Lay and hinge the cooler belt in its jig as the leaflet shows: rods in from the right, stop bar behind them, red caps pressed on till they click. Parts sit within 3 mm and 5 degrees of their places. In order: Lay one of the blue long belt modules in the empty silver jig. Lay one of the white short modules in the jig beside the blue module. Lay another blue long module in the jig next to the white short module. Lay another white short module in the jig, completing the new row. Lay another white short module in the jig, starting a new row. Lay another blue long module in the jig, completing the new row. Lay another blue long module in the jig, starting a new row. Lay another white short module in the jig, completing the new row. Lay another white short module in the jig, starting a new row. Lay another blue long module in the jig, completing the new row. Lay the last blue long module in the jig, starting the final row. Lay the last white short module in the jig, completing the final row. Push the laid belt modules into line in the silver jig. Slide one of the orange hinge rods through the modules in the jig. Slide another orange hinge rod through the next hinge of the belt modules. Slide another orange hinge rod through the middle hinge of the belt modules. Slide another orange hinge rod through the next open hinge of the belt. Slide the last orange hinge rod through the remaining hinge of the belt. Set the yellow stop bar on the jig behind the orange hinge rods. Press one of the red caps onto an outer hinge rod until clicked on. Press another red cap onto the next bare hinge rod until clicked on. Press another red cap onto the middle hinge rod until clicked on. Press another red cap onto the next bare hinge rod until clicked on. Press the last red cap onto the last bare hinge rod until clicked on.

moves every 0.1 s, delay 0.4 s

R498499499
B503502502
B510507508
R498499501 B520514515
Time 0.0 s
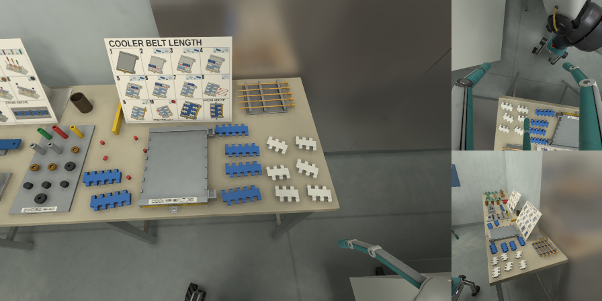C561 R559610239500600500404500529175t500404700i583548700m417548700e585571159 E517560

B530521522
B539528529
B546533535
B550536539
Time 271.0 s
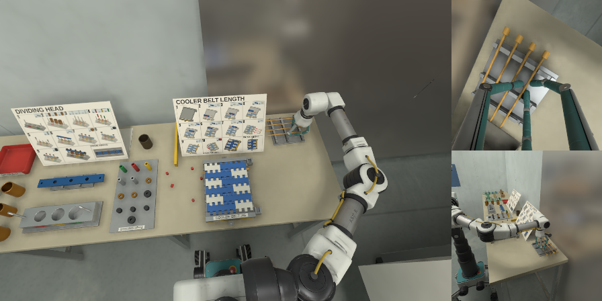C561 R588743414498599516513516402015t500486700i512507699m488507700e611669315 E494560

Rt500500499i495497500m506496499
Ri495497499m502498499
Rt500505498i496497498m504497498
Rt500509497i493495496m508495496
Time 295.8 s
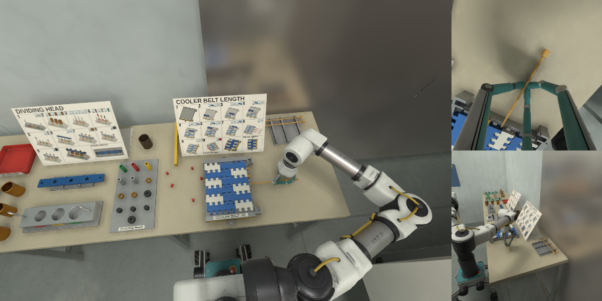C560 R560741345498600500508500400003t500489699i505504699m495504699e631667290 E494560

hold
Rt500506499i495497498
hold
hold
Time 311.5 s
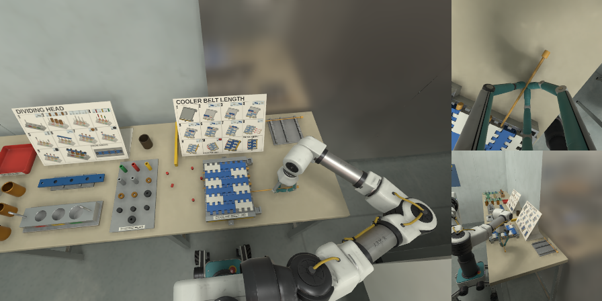C560 R560741335500600500509500400003t500491700i505505699m494505699e633667286 E494560

R481501497
R475501496
R471500496500500501500
R466499496
R464499496e484507525
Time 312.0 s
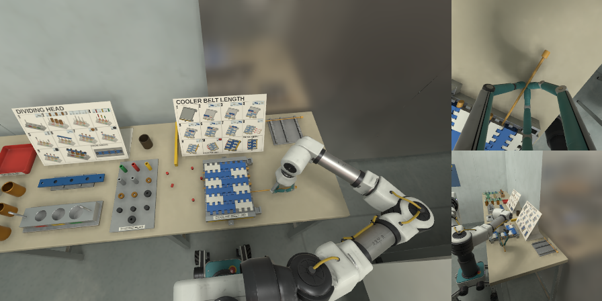C560 R557741335499600500509500400003t500491700i505505699m494505699e632669288 E494560

R462499495
R463499495
R469498496
R477498496
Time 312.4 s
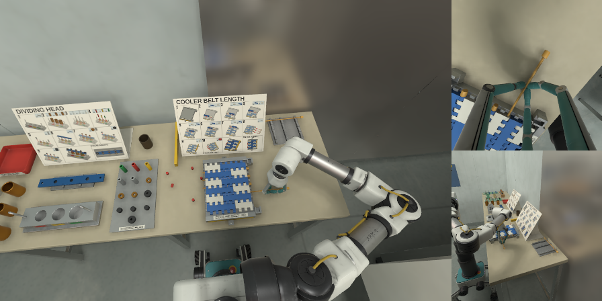C560 R547742334498600500509500400003t500491700i505505699m494505699e627672296 E494560

R487499497
hold
hold
hold
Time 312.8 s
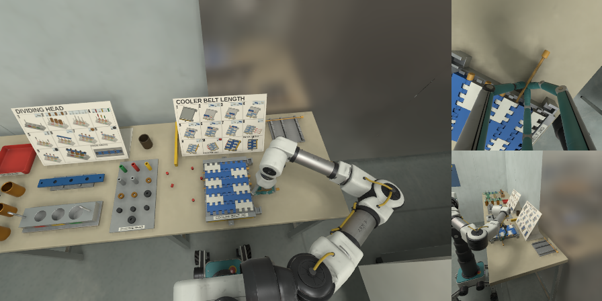C561 R536741333499600500510500400003t500491700i505505699m494505699e621674304 E494560

Rt500505498i496496498m503497498
Rt500502499i499499499m501499499
Rt500499500i501500500m499500500
Rt500499500i501501500m499501500
Rt500498500i502501500m498501500
Rt500498500i502501500m498501500
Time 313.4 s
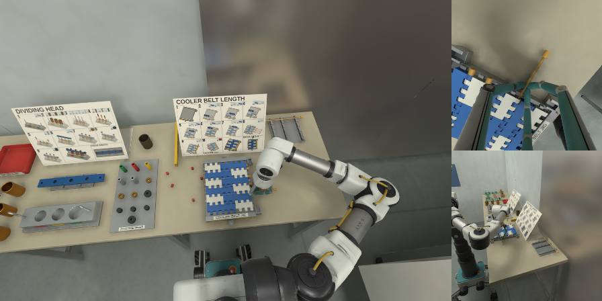C561 R535741332498600500509500400004t500490700i505505699m494505699e620674305 E494560

Rt500497500i503501500m497502500
Ri504501500m497501500
Rt500499500
Rm498499501
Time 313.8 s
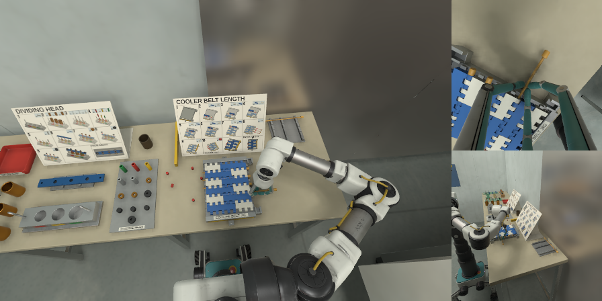C561 R535741332498600500509500400009t500488700i507506699m492507699e620674305 E494560

R499498499
R500494499i501500500
R501490499t500503500i499498500m502498500
R507486500500497500500t500504499i497497499m505497498
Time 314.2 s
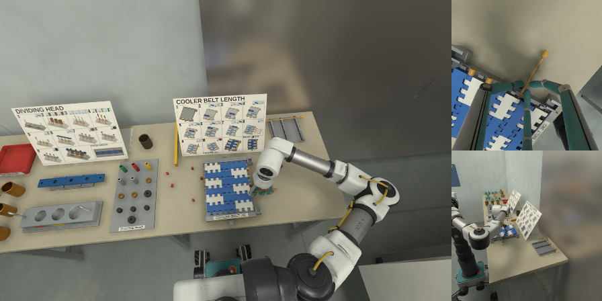C561 R535741332498600500509500400014t500486700i511507699m489507699e620674305 E494560

R513485500500493500500t500508497i491494497m510494496
R522488502500487499500t500501500i500500501m501500500
R528492502501482499500t500503499i497499499m503499499
R532496503501478499500t500498502i503502502m496502502
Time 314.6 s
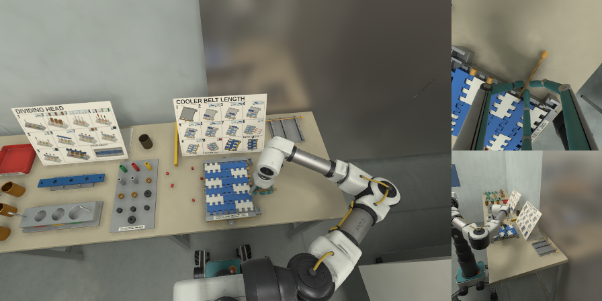C561 R536739332498600500510500401010t500488700i510506699m490505699e621673305 E494560

R534497503501476499500
R534498503500476499500t500498501i502501501
R534499503500477499500
R533505503500481499500
